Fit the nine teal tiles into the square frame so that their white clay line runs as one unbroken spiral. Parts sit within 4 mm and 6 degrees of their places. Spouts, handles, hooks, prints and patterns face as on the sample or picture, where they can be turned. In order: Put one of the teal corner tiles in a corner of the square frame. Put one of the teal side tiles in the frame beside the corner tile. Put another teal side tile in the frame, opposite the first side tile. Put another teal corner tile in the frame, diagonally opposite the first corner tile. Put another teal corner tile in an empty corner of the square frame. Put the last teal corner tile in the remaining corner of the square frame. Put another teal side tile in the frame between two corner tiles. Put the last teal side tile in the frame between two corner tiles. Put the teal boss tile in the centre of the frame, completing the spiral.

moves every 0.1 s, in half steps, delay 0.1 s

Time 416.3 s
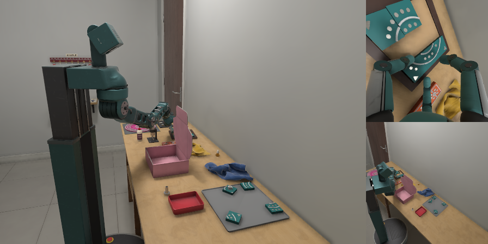C517 R496640657563577508554463424062t500460652i534520652m466520653e449596577

R508392495500488518500
R513374491498484524500i502501500
R517366487496484522500
R520366480492486517500
R525368470489490511500
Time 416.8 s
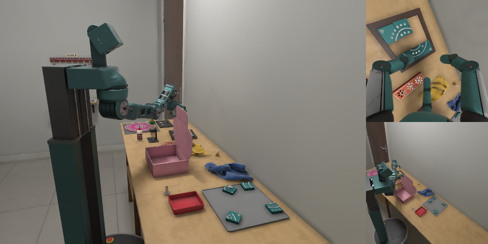C517 R498610655549586514568472432066t500459652i536521652m464521653e457583579

R531374461487494507500
R540392449484498503500
R547414442480502500500
R545444442478504498500
R538472449482504496500
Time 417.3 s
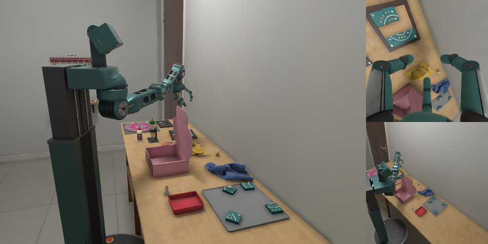C517 R508582642545589503571466439066t500459652i536521652m464521653e466554578

R522490472488502497500
R509498491496502500500
hold
hold
hold
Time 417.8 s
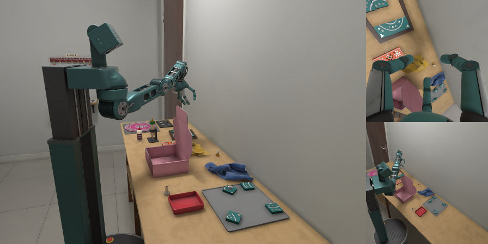C517 R512579637546589496570461440066t500459652i536521652m464521653e468547576

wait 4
B499500497
R500500500 B497500488
B494500475
B490500462
R500498498 B487501451
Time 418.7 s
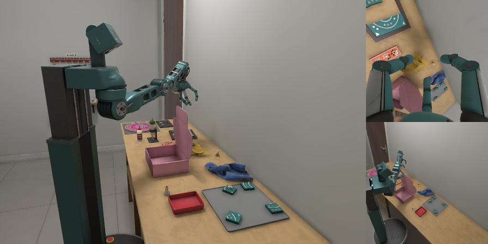C517 R517580632545589494567461437066t500459652i536521652m464521653e469547574

R500498498 B484501440
R502500498 B482501432
R502500498 B481501428
B480501424
B480502422
